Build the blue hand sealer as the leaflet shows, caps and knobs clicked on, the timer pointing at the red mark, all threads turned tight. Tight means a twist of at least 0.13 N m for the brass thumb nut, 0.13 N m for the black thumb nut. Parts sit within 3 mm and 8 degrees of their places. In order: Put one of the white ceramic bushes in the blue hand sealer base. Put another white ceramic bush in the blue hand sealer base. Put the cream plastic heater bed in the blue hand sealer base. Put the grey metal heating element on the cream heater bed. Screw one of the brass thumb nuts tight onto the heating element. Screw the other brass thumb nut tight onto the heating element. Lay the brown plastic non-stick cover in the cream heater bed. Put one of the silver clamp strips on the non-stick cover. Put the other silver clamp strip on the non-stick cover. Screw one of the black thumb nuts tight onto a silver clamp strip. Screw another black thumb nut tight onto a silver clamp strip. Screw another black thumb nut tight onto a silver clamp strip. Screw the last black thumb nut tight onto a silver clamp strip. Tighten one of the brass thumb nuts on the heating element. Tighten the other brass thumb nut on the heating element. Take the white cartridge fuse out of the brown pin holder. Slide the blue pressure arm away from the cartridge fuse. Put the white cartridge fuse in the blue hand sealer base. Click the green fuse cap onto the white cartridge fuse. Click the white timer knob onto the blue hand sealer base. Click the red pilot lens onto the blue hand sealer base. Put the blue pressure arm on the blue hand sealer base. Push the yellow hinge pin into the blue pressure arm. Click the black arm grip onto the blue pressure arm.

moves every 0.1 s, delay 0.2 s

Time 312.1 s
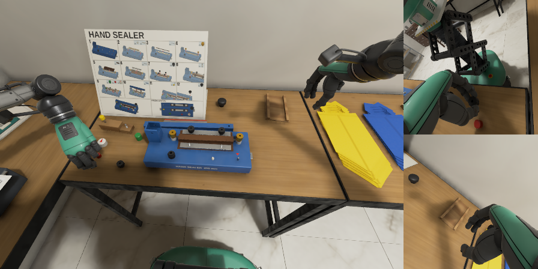C552 R580583346500600500506500600031t515524624i523569625m506570625r490540566l479539560e625525250 L413615316500600501444499583013t515467624i524439625m505439625r490460560l479460554e381543263 E504543

L500499500
L500493500
L502484500500499500500r499499499l500499499
L510470501500497500500
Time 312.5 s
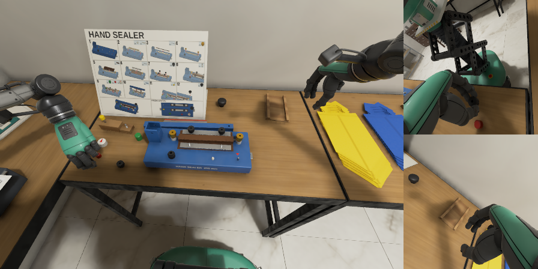C552 R580583346500600500506500600031t515524624i523569625m506570625r490540566l479539560e625525250 L413615316500600501444499583013t515467624i524439625m505439625r491459557l479460552e381543263 E504543

L520461503500494500500
L533463505500489500500r500499499l500499499
L544471507499485500500
L552479508499482500500e506496513
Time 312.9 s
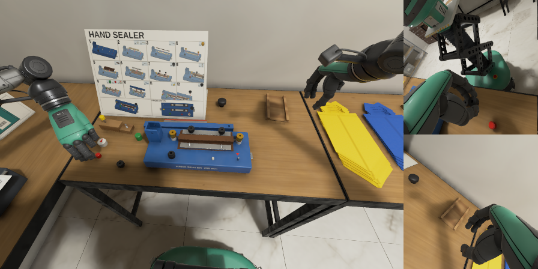C552 R580583346500600500506500600031t515524624i523569625m506570625r490540566l479539560e625525250 L421601318499600501437499577013t515467624i524439625m505439625r490458556l478459551e380541263 E504543

L555485509499481500500
L556488508499481499500
L557491508499481499500
L557493508500481499500
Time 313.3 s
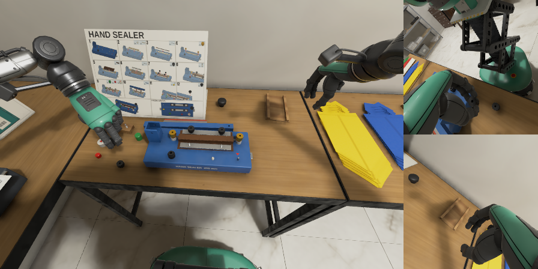C552 R580583346500600500506500600031t515524624i523569625m506570625r490540566l479539560e625525250 L443594321499600500419499558013t515467624i523439625m505439625r490458556l478459551e383540268 E504543

L557495509500481499500
L557497509499480499500e515500520
L557498509499480499500
L556501508500481500500
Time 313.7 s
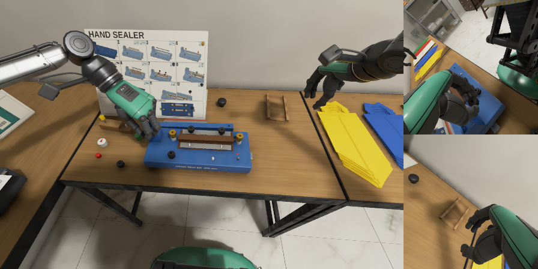C552 R580583346500600500506500600031t515524624i523569625m506570625r490540566l479539560e625525250 L470591326500600498405501530013t515467624i523439625m505439625r490458556l478459551e389542277 E504543

L553507508500482500500
L539520506500486499500
L522532504501492499500e510510508
L508531502e505508503
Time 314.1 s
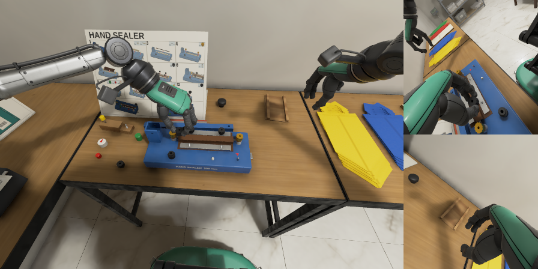C552 R580584346500600500506500600031t515524624i523569625m506570625r490540566l479539560e625525250 L488596329501600497400501509013t515467624i523439625m505439625r490458556l478459551e397543285 E504543

L502521501
L500510500
L500504499
hold
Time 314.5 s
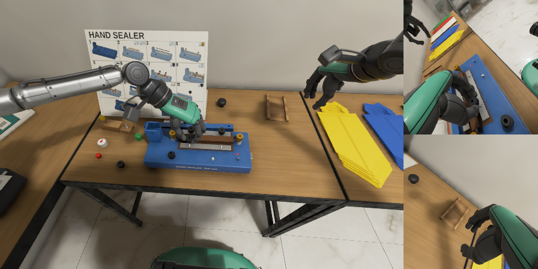C552 R580583346500600500506500600031t515524624i523569625m506570625r490540566l479539560e625525250 L490604329501600498400501508013t515467624i523439625m505439625r490458556l478459551e398546286 E504543

hold
L498500501
L498501501
L498503501
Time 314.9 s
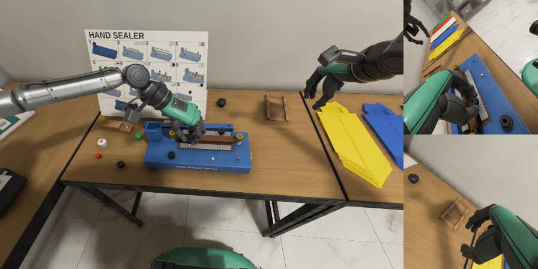C552 R580583346500600500506500600031t515524624i523569625m506570625r490540566l479539560e625525250 L490604329501600498400501508013t515467624i523439625m505439625r490458556l478459551e398546286 E504543

L499504500
L500505500
L500505500
L500504500
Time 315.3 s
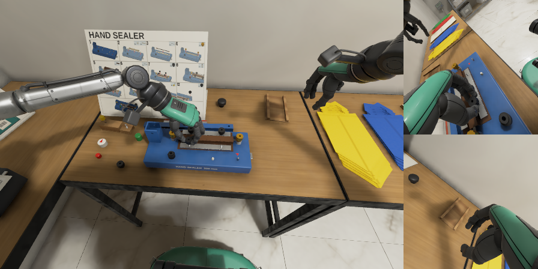C552 R580583346500600500506500600031t515524624i523569625m506570625r490540566l479539560e625525250 L489606329501600498400501508013t515467624i523439625m505439625r490458556l478459551e398547286 E504543

L500503500
L500502500
Lt501481494i498511496m500509497r500499500
L500500500500499500500
